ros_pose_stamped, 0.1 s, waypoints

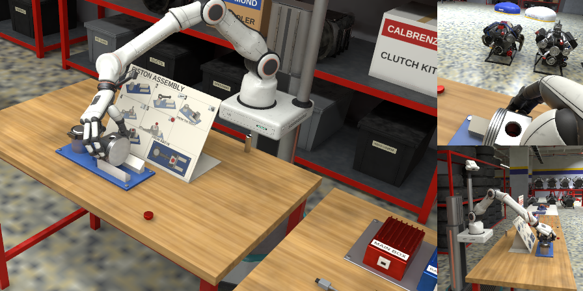R 770 -140 87, 1 49 -87, 100 -1 0, 97, tips 22 7 177, 34 125 178, 9 125 178, -14 61 79, -31 60 72. Camera 1856 952 1009, -73 -46 -50, -57 82 9
pose: {position: {x: 0.7702, y: -0.1403, z: 0.0866}, orientation: {x: -0.688, y: -0.679, z: -0.183, w: 0.178}}
gripper: {position: 0.0974}
thumb: {thumb_x: 0.0224, thumb_y: 0.0065, thumb_z: 0.1769}
index: {index_x: 0.0339, index_y: 0.1251, index_z: 0.1781}
middle: {middle_x: 0.0086, middle_y: 0.1253, middle_z: 0.1780}
ring: {ring_x: -0.0145, ring_y: 0.0611, ring_z: 0.0794}
little: {little_x: -0.0313, little_y: 0.0599, little_z: 0.0725}

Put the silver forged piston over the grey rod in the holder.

pose: {position: {x: 0.7704, y: -0.1423, z: 0.1012}, orientation: {x: -0.690, y: -0.677, z: -0.182, w: 0.178}}
gripper: {position: 0.1024}
thumb: {thumb_x: 0.0223, thumb_y: 0.0037, thumb_z: 0.1767}
index: {index_x: 0.0341, index_y: 0.1282, index_z: 0.1780}
middle: {middle_x: 0.0086, middle_y: 0.1283, middle_z: 0.1781}
ring: {ring_x: -0.0148, ring_y: 0.0616, ring_z: 0.0790}
little: {little_x: -0.0307, little_y: 0.0598, little_z: 0.0725}
